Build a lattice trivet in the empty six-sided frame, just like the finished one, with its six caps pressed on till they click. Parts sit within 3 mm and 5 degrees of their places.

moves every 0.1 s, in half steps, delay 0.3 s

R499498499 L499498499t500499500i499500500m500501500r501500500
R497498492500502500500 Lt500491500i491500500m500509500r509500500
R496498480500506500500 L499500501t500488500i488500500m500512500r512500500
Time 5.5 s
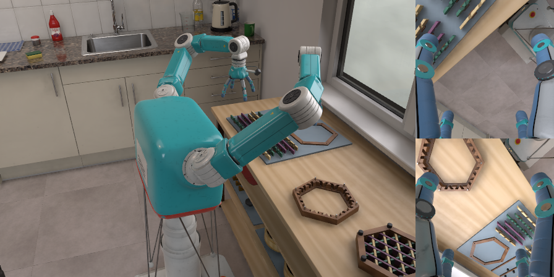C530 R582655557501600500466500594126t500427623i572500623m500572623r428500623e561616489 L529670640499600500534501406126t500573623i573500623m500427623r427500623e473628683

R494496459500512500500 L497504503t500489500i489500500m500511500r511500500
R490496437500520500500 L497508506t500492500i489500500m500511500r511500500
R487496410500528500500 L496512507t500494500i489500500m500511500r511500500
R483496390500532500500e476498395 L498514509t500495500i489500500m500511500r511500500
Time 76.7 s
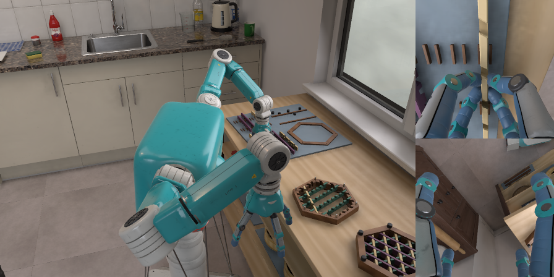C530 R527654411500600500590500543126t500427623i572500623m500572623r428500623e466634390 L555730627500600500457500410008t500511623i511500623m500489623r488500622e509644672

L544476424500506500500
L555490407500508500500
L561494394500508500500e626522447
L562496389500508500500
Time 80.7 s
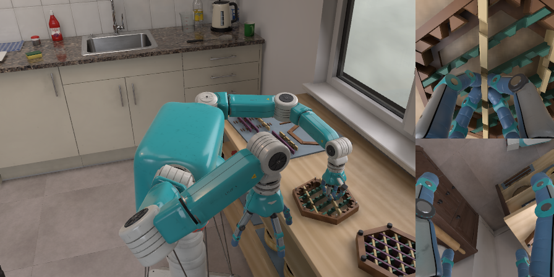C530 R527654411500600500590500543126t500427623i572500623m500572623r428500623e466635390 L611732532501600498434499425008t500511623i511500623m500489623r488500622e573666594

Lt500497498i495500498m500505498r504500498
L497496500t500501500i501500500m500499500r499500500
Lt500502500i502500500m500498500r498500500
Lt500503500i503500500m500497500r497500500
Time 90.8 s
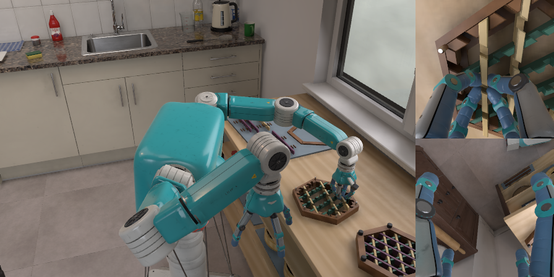C530 R527654411500600500590500543126t500427623i572500623m500572623r428500623e466634390 L620732533501600500434500425009t500511623i512500623m500488623r488500623e572668587

Lt500504499i504500499m500496499r496500499
Lt500506500i506500500m500493500r494500500
hold
Lm500497500r497500501
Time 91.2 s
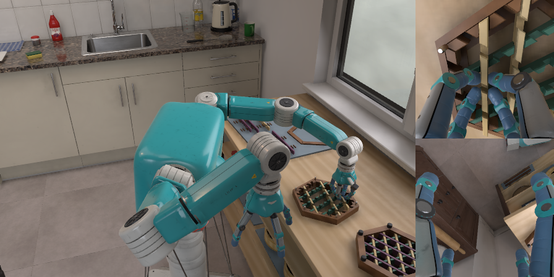C530 R527654411500600500590500543126t500427623i572500623m500572623r428500623e466634390 L620732533500600500434500425018t500516622i516500622m500484623r484500622e572668587

Li501500500m500499500
hold
hold
L497478500
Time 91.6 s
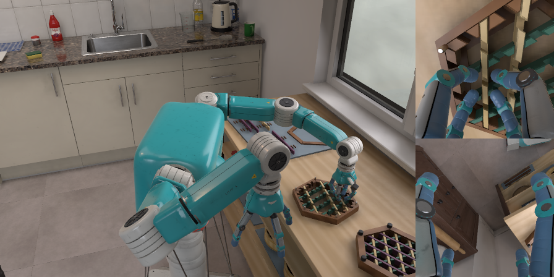C530 R527654411500600500590500543126t500427623i572500623m500572623r428500623e466634390 L620732533500600500434500425026t500520623i520500623m500480623r480500623e572668587

L497460503
L494454516
L486458530
L479472556500498500500
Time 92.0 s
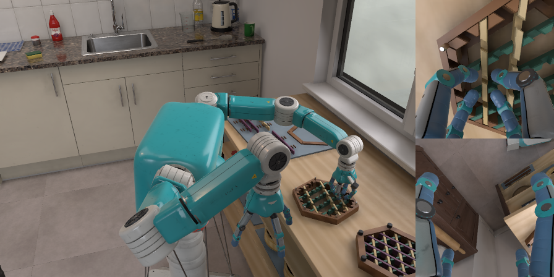C530 R527654410500600500590500543126t500427623i572500623m500572623r428500623e466634390 L620728534501600500434500425026t500520623i520500623m500480623r480500623e572665588

L473490581501496501500
L466498604501494501500
L458498618500494500500
L454498626500494500500
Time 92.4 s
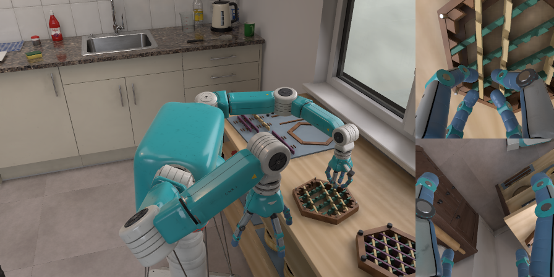C530 R527654411500600500590500543126t500427623i572500623m500572623r428500623e466634390 L615723548501600500436501423026t500520623i520500623m500480623r480500623e573661603

L454496626500494500500
L455498624500494503500e448480609
L457498625500494503500
L455498624500494500500
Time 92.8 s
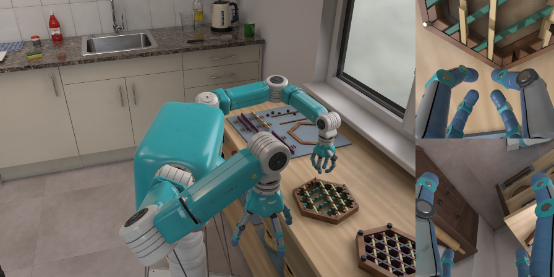C530 R527654411500600500590500543126t500427623i572500623m500572623r428500623e466634390 L606723575501600500440501420026t500520623i520500623m500480623r480500623e566658631

L455498624500494500500
L457496625500494500500
L455496624501494501500
L455498624501494501500
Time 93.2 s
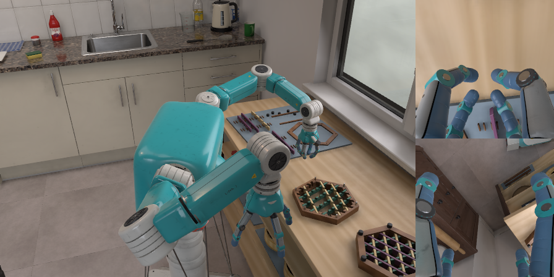C530 R527654411500600500590500543126t500427623i572500623m500572623r428500623e466634390 L597723599501600500443500418026t500520623i520500623m500480623r480500623e550654653

L458498624500494500500
L458498624500494500500
L457498625501494501500
L456498627501494501500
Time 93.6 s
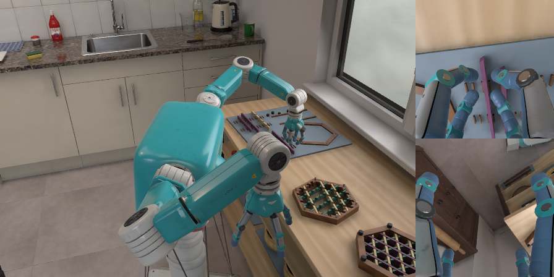C530 R527654411500600500590500543126t500427623i572500623m500572623r428500623e466634390 L588723626501600500447500415026t500520623i520500623m500480623r480500623e530650667

L457498623500494500500
L455498624500494500500
L457498625500494500500
L457498625500494500500
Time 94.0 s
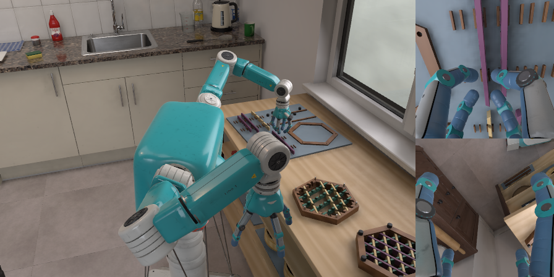C530 R527654411500600500590500543126t500427623i572500623m500572623r428500623e466634390 L577723657500600500451500413026t500520623i520500623m500480623r480500623e513645672

L458498621500494500500e466494502
L463498604501496501500e475500501
L470498584501496501500
L478504561
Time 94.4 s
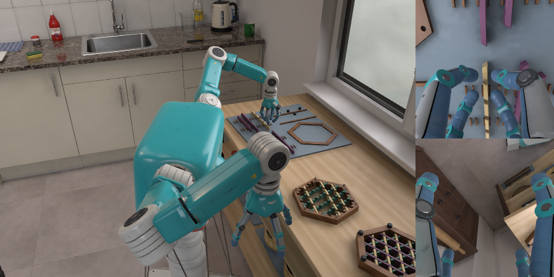C530 R527654411500600500590500543126t500427623i572500623m500572623r428500623e466634390 L568723683500600500455500411026t500520623i520500623m500480623r480500623e503641673

L486512536501498499500
L495516517
L499514504
hold
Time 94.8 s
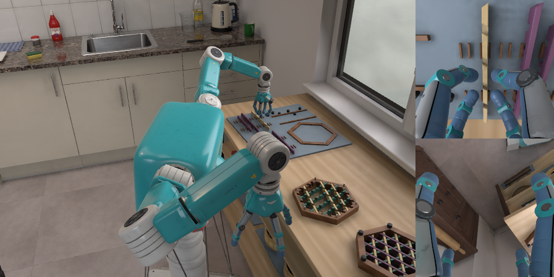C530 R527654411500600500590500543126t500427623i572500623m500572623r428500623e466634390 L564724694500600500457500410026t500520623i520500623m500480623r480500623e501641673

hold
L500498500
hold
hold
